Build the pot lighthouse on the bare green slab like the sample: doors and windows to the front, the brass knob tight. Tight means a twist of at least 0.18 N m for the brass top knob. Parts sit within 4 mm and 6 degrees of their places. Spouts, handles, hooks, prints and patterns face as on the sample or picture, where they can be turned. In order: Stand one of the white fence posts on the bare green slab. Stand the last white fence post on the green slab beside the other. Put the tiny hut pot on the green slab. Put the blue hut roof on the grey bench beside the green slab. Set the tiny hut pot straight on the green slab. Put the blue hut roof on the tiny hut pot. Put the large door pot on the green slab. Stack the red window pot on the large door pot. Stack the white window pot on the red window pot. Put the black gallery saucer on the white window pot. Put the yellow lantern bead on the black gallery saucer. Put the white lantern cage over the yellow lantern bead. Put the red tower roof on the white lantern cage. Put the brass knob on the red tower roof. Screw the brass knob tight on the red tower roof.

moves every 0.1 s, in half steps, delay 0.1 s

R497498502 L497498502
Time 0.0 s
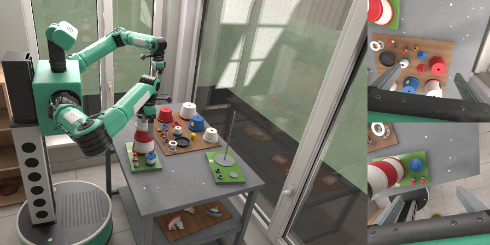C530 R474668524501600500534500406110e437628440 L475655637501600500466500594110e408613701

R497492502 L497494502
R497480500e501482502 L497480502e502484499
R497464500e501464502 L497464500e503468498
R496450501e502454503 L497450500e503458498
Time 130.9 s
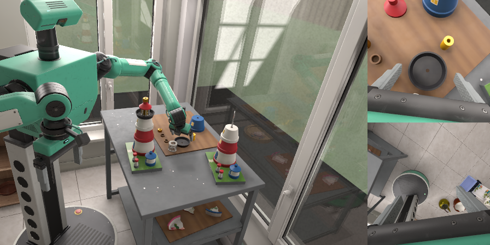C530 R431629394500600500464500407110e348590355 L521718593521586546591500458108e466640645

L501512504
L502528509499500498500
L502536509
L500534510
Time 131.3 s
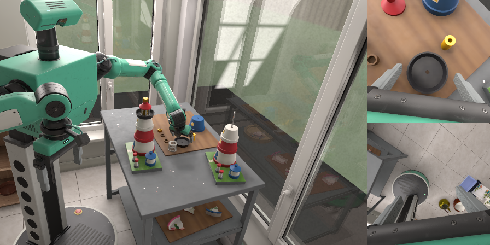C530 R431629394500600500464500407110e348590355 L521723594522587545591499458108e465641644

L502526509
L500518507
L500508503
hold
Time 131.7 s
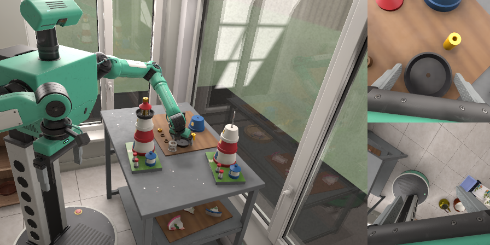C530 R431629394500600500464500407110e348590355 L522728596522586545591499458108e465643644

hold
L498498501500500500482
hold
hold
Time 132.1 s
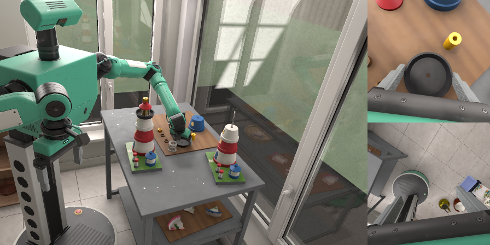C530 R431629394500600500464500407110e348590355 L522728596522587545591499458093e465643644

hold
hold
L499500498500500500496
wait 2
L498500501
L498488501
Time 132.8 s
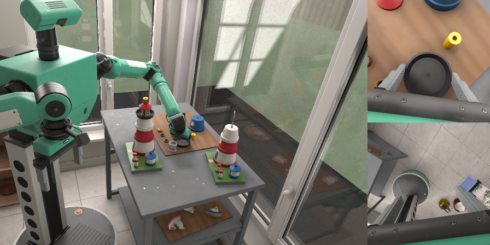C530 R431629394500600500464500407110e348590355 L522728596522586545591499458092e465643644

L498468501
L506442495500506500500
L519420488500514500500
L530408477500524500500e506468505
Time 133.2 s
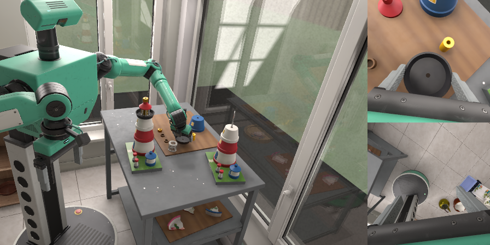C530 R431629394500600500464500407110e348590355 L524717595524587544588499453092e465639646

L541408471500530500500e512472499
L546410468500534500500
L547412467499536498500
L547412467499536498500
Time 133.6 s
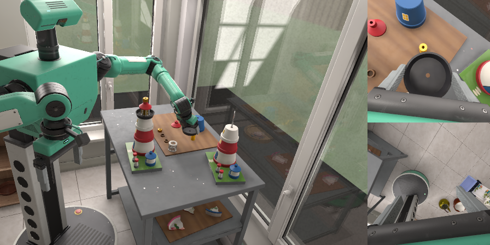C530 R431629394500600500464500407110e348590355 L534698588534587537575499433092e467633646

L547412467500534500500
L546412465502534499500
L546412465499536498500
L545412466499536498500
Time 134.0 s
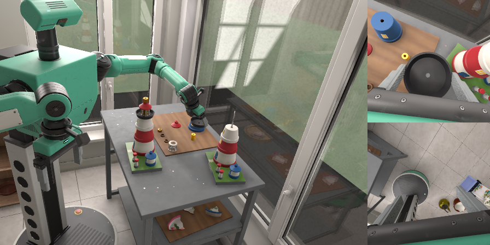C530 R431629394500600500464500407110e348590355 L544679580542587527555499416092e470631644

L543410467500536500500
L545410466500534500500e527482480
L546412465499534498500
L545414466500534497500
